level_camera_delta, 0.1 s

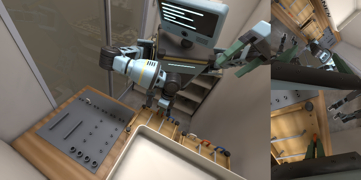R 199 556 417, 0 100 0, 49 0 87, 7. L 322 198 333, -43 90 -1, -89 -42 -17, 110. Base. Camera 780, 7 70 71, 100 -10 0

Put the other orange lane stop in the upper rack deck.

R500503500500500500493 L500500500
